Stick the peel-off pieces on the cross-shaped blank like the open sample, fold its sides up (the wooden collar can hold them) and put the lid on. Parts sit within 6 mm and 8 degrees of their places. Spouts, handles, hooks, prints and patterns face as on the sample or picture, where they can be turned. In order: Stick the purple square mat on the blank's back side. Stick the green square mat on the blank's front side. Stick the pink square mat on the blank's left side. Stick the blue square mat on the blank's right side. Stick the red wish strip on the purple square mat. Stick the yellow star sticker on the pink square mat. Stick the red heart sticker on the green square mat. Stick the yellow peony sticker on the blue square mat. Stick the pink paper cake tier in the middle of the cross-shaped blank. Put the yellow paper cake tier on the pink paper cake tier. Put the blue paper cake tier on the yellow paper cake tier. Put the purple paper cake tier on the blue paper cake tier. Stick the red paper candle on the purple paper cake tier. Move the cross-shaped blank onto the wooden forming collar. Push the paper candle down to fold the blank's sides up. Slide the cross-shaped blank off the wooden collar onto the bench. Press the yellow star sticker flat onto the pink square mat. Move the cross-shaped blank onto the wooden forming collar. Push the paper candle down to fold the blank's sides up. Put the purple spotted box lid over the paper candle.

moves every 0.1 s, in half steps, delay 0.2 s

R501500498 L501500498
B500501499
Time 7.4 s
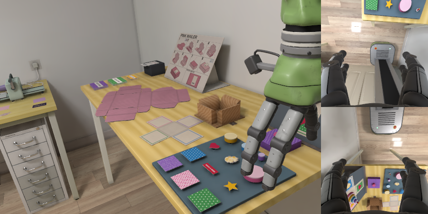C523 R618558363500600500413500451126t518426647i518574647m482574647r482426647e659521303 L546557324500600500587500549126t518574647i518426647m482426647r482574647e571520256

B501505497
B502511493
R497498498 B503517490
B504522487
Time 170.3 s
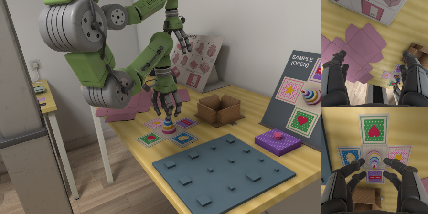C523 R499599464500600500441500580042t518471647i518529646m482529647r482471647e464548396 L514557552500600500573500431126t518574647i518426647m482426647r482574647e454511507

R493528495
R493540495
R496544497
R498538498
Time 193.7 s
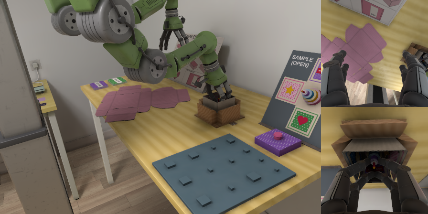C523 R556601487528595514454500589013t519486646i518515646m482506646r482495646e487541420 L514557553500600500573500431126t518574647i518426647m482426647r482574647e454511507

Rt500512495i500482492m500483491r500517491
Rt500513495i500481492m500482491r500518491
R498500498t500509496i500486494m500486493r500513493
Rt500503499i500495499m500495498r500505498
Rt500499500i500501500m500501500r500499500
Rt500499500i500502500m500502500r500499500
Rt500498500i500502500m500502500r500498500
R498500498t500497500i500503500m500502500r500498500
Rt500494500i500506500m500506500r500494500
Rt500492500i500508500m500510500r500489500
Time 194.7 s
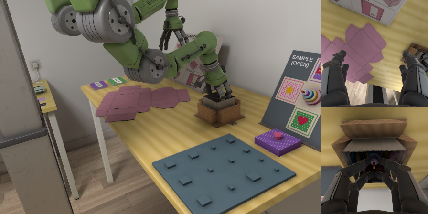C523 R556601487528595514454500589014t519485646i518515646m482508646r482492646e487541420 L514557553500600500573500431126t518574647i518426647m482426647r482574647e454511507

Rt500491501i500510501m500510501
Rt500490502i500513502r500492501
Rt500489502i500515502
R499498496t500488502i500516502
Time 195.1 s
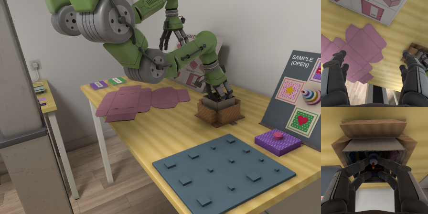C523 R556601487528595514454501589015t519483645i518514645m482518646r482482646e487541420 L514557553500600500573500431126t518574647i518426647m482426647r482574647e454511507

R499494496t500488502i500518502
R498490498t500488502i500519502
R498488498t500488502i500519502
R498482498t500496501i500509502
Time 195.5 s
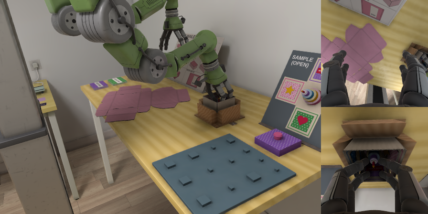C523 R556599487528595514454501589024t518478646i518518646m482519647r482481647e487541420 L514557553500600500573500431126t518574647i518426647m482426647r482574647e454511507

R498474498t500503499i500498500m500495498r500505498
R500468500t500511497i500487497m500488496r500512496
R500466500t500516495i500478493m500482493r500519493
R498470498t500513495i500480492m500484493r500516493
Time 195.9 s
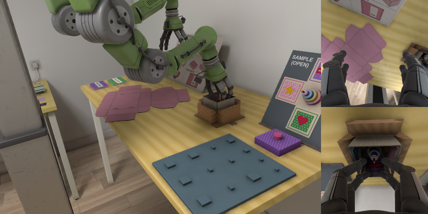C523 R556595487528595514454500589025t518479646i518520646m482515645r482485645e487541420 L514557552500600500573500431126t518574647i518426647m482426647r482574647e454511507

R498472498t500496502i500507502m500510503r500490503
R500478498i500514505
R500486498
R500492498
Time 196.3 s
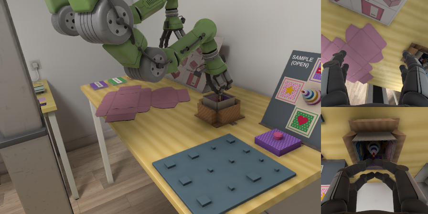C523 R555589487528595514454500589007t518486644i518509643m482510643r482490644e487540420 L514557553500600500573500431126t518574647i518426647m482426647r482574647e454511507

Ri500502501
hold
hold
R498498498500496502500t500494500i500506500m500507500r500493500
R498498498500492502500t500488500i500512500m500512500r500488500
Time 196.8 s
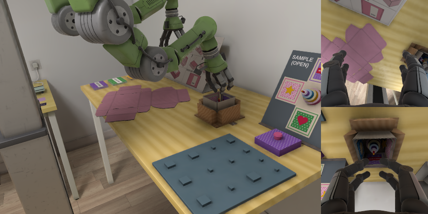C523 R556588487528595514454500589023t519480646i518520647m482519646r482481646e488540420 L514557553500600500573500431126t518574647i518426647m482426647r482574647e454511507

R498496498500490502500t500484500i500517500m500517500r500483500
R498498498500488502500t500482500i500518500m500519500r500482500
R498498498500486502500t500482500i500519500m500519500r500481500
R498498498498486502500t500482500i500519500m500519500r500481500
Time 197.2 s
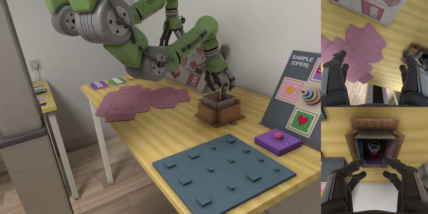C523 R556588487526595515449500586049t518467646i518532647m482532646r482468647e488540420 L514557553500600500573500431126t518574647i518426647m482426647r482574647e454511507

R498496498498486502500t500482500i500519500m500519500r500481500
R498496498498484502500t500485500i500516500m500516500r500484500
R499498496500484502500
R498498498499482504500
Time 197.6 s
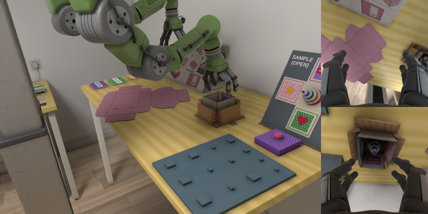C523 R555588487523596517440500580094t519445647i518554647m482554647r482446647e489539420 L514557553500600500573500431126t518574647i518426647m482426647r482574647e454511507

R498498498497482504500
R498496498497480504500
R497498495497478504500
R496498497496478501500
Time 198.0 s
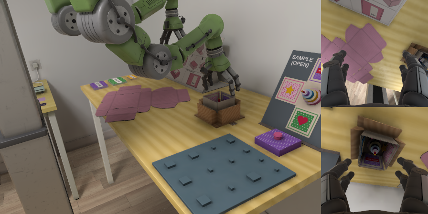C523 R555588487518597518430500571107t519438647i518561647m482561647r482439647e490539420 L514557552500600500573500431126t518574647i518426647m482426647r482574647e454511507

R496500497496478501500
R498500498495476503500
R499498496495476503500
R497498495495474503500
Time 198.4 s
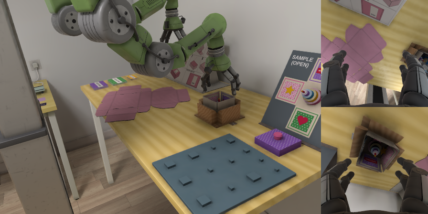C523 R555588487513598518419500558107t519438647i518561647m482561647r482439647e492538421 L514557553500600500573500431126t518574647i518426647m482426647r482574647e454511507

R497500495495472503500
R496498497496472501500
R496498497496474501500
R498498498496474501500
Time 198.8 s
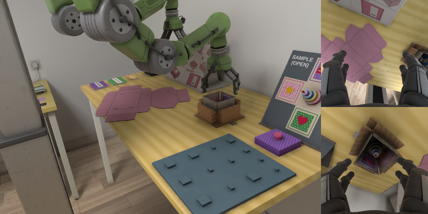C523 R554588486507598516409500541107t519438647i518561647m482561647r482439647e494536422 L514557553500600500573500431126t518574647i518426647m482426647r482574647e454511507

R498498498496476501500
R496498497496476501500
R496498497496476501500
R498498498496478501500
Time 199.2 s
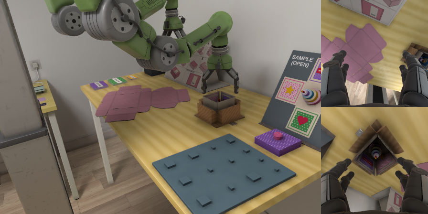C523 R554588486503599514402500521107t519438647i518561647m482561647r482439647e496534424 L514557553500600500573500431126t518574647i518426647m482426647r482574647e453511507

R498500498496478501500
R496500497496478499500
R496498497496480499500
R496498497496480499500
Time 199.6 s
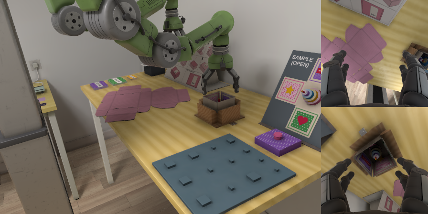C523 R554588486500599511400500506107t519438647i518561647m482561647r482439647e498532425 L514557553500600500573500431126t518574647i518426647m482426647r482574647e453511507

R496498497496480499500
R496500497496484499500
R498498498498490500500
R498498498
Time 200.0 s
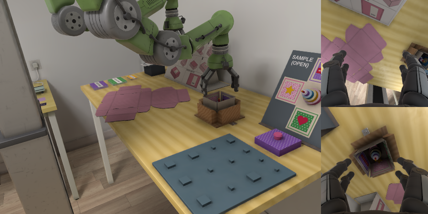C523 R553588486499600508400500491107t519438647i518561647m482561647r482439647e498531426 L514557553500600500573500431126t518574647i518426647m482426647r482574647e453511507

hold
hold
R498498498498494500500
R498498498498486500500
R498498498498484500500
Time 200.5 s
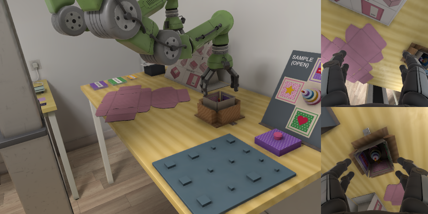C523 R553588486499600507401500488107t519438647i518561647m482561647r482439647e498531427 L514557553500600500573500431126t518574647i518426647m482426647r482574647e453511507

R496500497496484499500
R496500497496486499500
R496498497498486500500
R498498498498486500500
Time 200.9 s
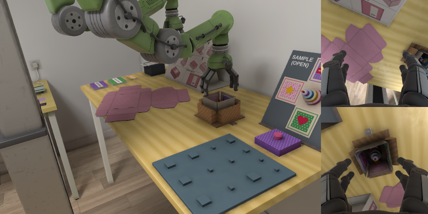C523 R553588486499600505403500476107t519438647i518561647m482561647r482439647e499530428 L514557553500600500573500431126t518574647i518426647m482426647r482574647e453511507

R498498498498488500500
R498498498498488498500
R498498498498488498500
R496498497498490500500
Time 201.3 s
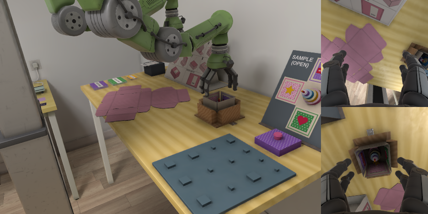C523 R552588486499600503406500467107t519438647i518561647m482561647r482439647e499529428 L514557553500600500573500431126t518574647i518426647m482426647r482574647e453511507

R496498497498492500500
R498500498498492500500
R498500498498492500500
R498498498500492498500
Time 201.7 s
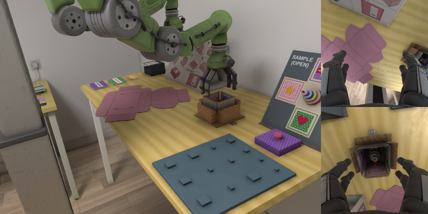C523 R552588486499600502408500461107t519438647i518561647m482561647r482439647e499529429 L514557553500600500573500431126t518574647i518426647m482426647r482574647e453511507

R496498497500492498500
R496498497498494500500
R498498498498496500500t500498500i500502500m500502500r500498500
hold
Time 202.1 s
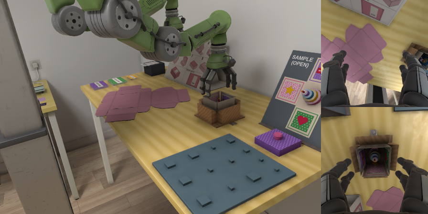C523 R552588486500600501410500455107t519438647i518561647m482561647r482439647e499529429 L514557553500600500573500431126t518574647i518426647m482426647r482574647e453511507

R498502498t500499500
R498508498
R498516498
R498522498
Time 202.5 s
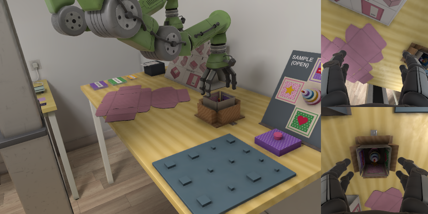C523 R552589486500600500411500454111t519436647i518563647m482563647r482437647e499529429 L514557553500600500573500431126t518574647i518426647m482426647r482574647e453511507

R498524498
R498524498
R498522498
R498516498
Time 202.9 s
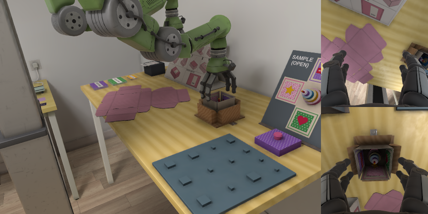C523 R552594485500600500411500454111t519436647i518563647m482563647r482437647e499529429 L514557553500600500573500431126t518574647i518426647m482426647r482574647e453511507

R499512496
hold
R498502498
hold
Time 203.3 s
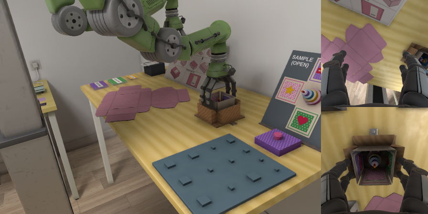C523 R552597485500600500411500454111t519436647i518563647m482563647r482437647e499530429 L514557553500600500573500431126t518574647i518426647m482426647r482574647e453511507

Rt500507500i500496500m500495500r500505500
Rt500512500i500490500m500489500r500510500
Rt500512500i500490500m500489500r500511500
Rt500508500i500490500m500489500r500511500
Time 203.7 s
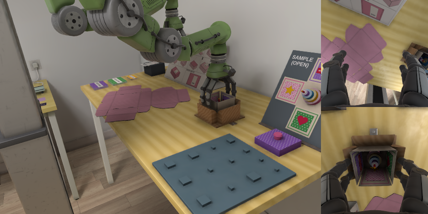C523 R552598486500600500411500454101t519442647i518560647m482559647r482441647e499530429 L514557553500600500573500431126t518574647i518426647m482426647r482574647e453511507

Ri500490500m500488500r500511500
Rt500504500i500489500m500488500r500511500
Rt500505500i500489500m500489500r500511500
Rt500507500i500496500m500495500r500504500
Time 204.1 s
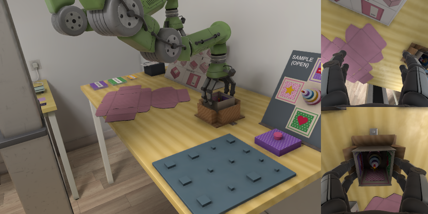C523 R552598486500600500411500454080t519451647i518547647m482546647r482454647e499530429 L514557553500600500573500431126t518574647i518426647m482426647r482574647e453511507

Rt500508500i500496500m500496500r500505500
Rt500497500r500502500
Rt500498500i500492499m500492499r500508499
Rt500502500i500488498m500487498r500512498
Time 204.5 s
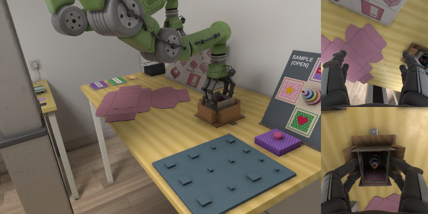C523 R552598486500600500411500454067t519458647i518541647m482541647r482459647e499530429 L514557553500600500573500431126t518574647i518426647m482426647r482574647e453511507

Rt500505500
Rt500509499i500488498m500487498r500514498
Rt500503500i500504501m500504501r500498500
Ri500506501m500506501
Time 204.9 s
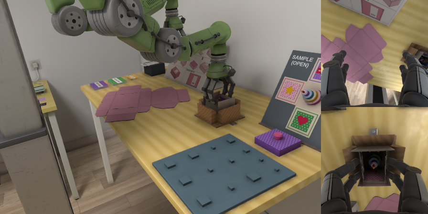C523 R552598485500600500411500454058t519460647i518534646m482534646r482462646e499530429 L514557553500600500573500431126t518574647i518426647m482426647r482574647e453511507

Ri500507501m500506501
Ri500504500
Ri500500499m500500499
Ri500499500m500499500
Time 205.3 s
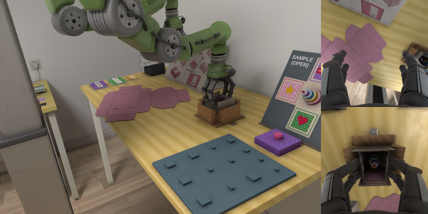C523 R552598486500600500411500454063t519461647i518540647m482540647r482461646e499530429 L514557553500600500573500431126t518574647i518426647m482426647r482574647e453511507

Rt500496500i500503500m500503500r500496500
Rt500490500i500509500m500509500r500490500
Rt500485500i500514500m500514500r500485500
Rt500485500i500515500m500515500r500485500
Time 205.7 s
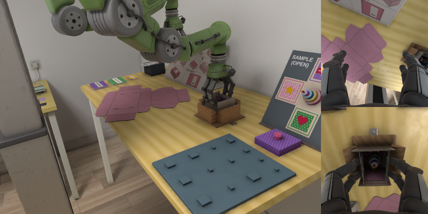C523 R552598486500600500411500454070t519457647i518543647m482543647r482457646e499530429 L514557553500600500573500431126t518574647i518426647m482426647r482574647e453511507

hold
hold
hold
hold
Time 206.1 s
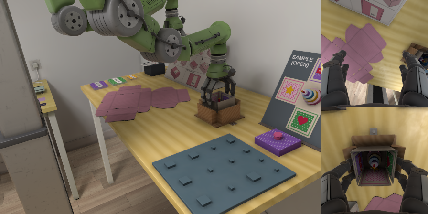C523 R552598486500600500411500454099t519442647i518557647m482557647r482443647e499530429 L514557553500600500573500431126t518574647i518426647m482426647r482574647e453511507

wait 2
Rt500497500i500504500m500503500r500496500
R498494498t500491500i500509500m500509500r500491500
R498490498t500490501i500514500m500514500r500486500
R498488498500504500500t500492500
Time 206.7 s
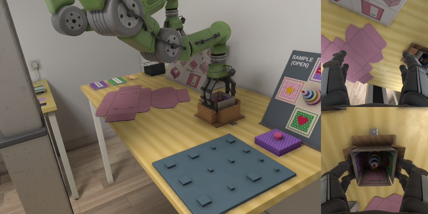C523 R552597486500600500411500454106t519439647i518561647m482561647r482439647e499530429 L514557553500600500573500431126t518574647i518426647m482426647r482574647e453511507

R498488498500510500500t500494500
R498486498500516500500t500496499
R498484498500522500500
R498484498500530500500
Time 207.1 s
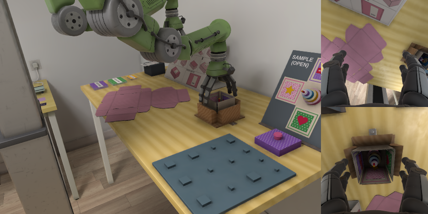C523 R552595486500600500409500458126t519429647i518572647m482572647r482428646e499530429 L514557553500600500573500431126t518574647i518426647m482426647r482574647e453511507

R498488498500536500500
R498490498500538500500
R500494498500536500500
R500496498500536500500
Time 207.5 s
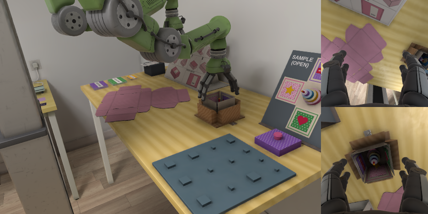C523 R552593486500600500402500480126t519428646i518572647m482572647r482428646e499530429 L514557553500600500573500431126t518574647i518426647m482426647r482574647e453511507

R499498496500538500500
R498498498500538500500
R498502498500536500500
R498504498500534500500
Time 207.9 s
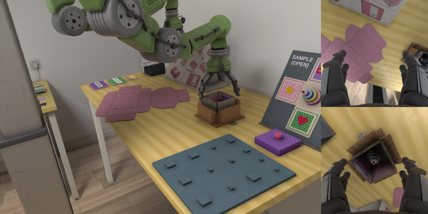C523 R552592485500600500400500508126t519428646i518572647m482572647r482428646e499530429 L514557553500600500573500431126t518574647i518426647m482426647r482574647e453511507

R498510498500530500500
R498512498502524500500
R498514498502516500500
R498514498
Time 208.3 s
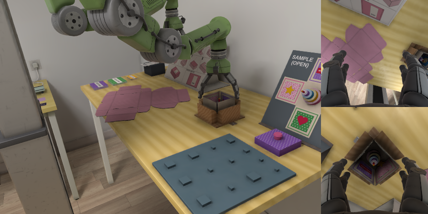C523 R552594486500600500405500532126t519428646i518572647m482572647r482428646e499530429 L514557553500600500573500431126t518574647i518426647m482426647r482574647e453511507

R498512498
R498506498500500498500
R498504498
hold
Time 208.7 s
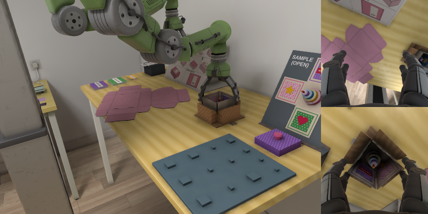C523 R552597486500600500407499536126t519428646i518572647m482572647r482428646e499531429 L514557553500600500573500431126t518574647i518426647m482426647r482574647e453511507

hold
Rt500502500i500499500r500501500
Rt500508500i500494500m500494500r500507500
Rt500513500i500489500m500489500r500512500
Rt500511500i500489500m500489500r500512500
Rt500508500i500490499m500490499r500511500
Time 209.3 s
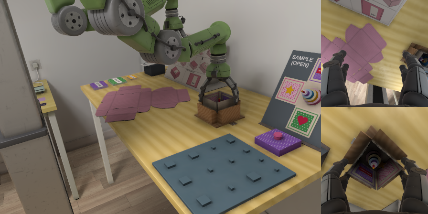C523 R552598486500600500407500536119t519433647i518569647m482569647r482432647e498531429 L514557553500600500573500431126t518574647i518426647m482426647r482574647e453511507

Rt500504500i500490499m500490499r500512500
Rt500504500i500489500m500489500
Rt500505500i500495500m500495500r500505500
Rt500507500i500495500m500495500r500503500
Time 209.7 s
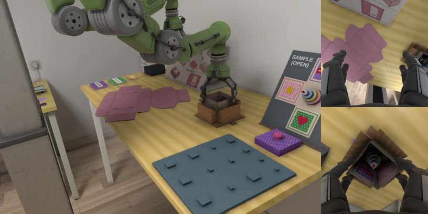C523 R552598486500600500407500536094t519444647i518554646m482554646r482448647e498531429 L514557553500600500573500431126t518574647i518426647m482426647r482574647e453511507

Rt500497500i500496500m500496500r500504500
Rt500500501i500490500m500490500r500510500
Rt500502501i500489500m500488500r500511500
Rt500507501i500486500m500485500r500514500
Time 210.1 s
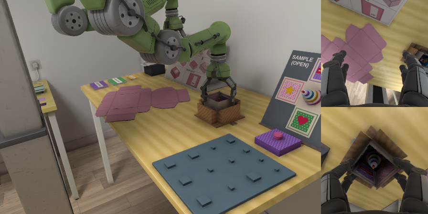C523 R552598486500600500407500536089t519445647i518551646m482552646r482450647e498531429 L514557553500600500573500431126t518574647i518426647m482426647r482574647e453511507

Rt500509500
Ri500490500r500507500
Rt500506500i500494500m500490500r500502500
Rt500504500i500496500m500492500r500499500
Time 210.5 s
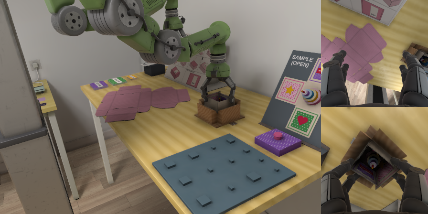C523 R552598486500600500407500536084t519445647i518546647m482549647r482457647e498531429 L514557553500600500573500431126t518574647i518426647m482426647r482574647e453511507

Rt500502500i500498500m500494500r500497500
R501498496i500499500m500495500
R501496496t499502500i501500500m500496500r500498500
R501492496m500496500r500500499
R501490496t499501500m500496500
R500488498t500501500
R498486498m500497500r500499500
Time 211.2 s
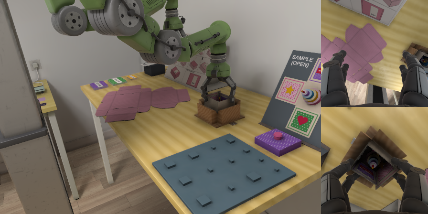C523 R552597485500600500407500536085t518445647i518546647m482549646r482455647e498531429 L514557553500600500573500431126t518574647i518426647m482426647r482574647e454511507

R498488498i501500500
R498490498
R498492498
hold
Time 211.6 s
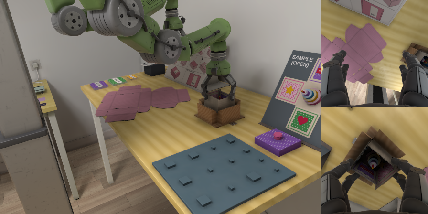C523 R552595486500600501407500536086t519444647i518547647m482549646r482455646e498531429 L514557553500600500573500431126t518574647i518426647m482426647r482574647e453511507

hold
R498486498
R498470498
R498454498
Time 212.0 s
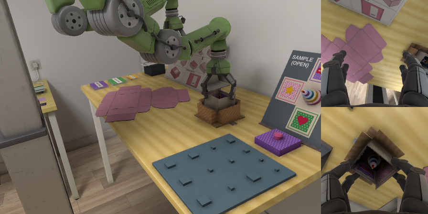C523 R552594486500600500407500536086t519444647i518547647m482549646r482455646e498531429 L514557553500600500573500431126t518574647i518426647m482426647r482574647e453511507

R499446496
R495440495
R485444491
R468458486
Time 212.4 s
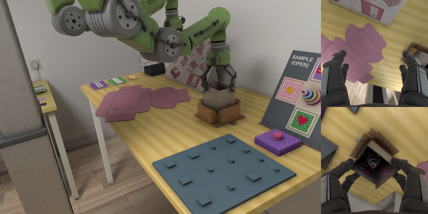C523 R552584485501600501407500536086t519444646i518547647m482549646r482455646e498530429 L514557553500600500573500431126t518574647i518426647m482426647r482574647e453511507

R451476478
R443488474
R441494474
R441498474
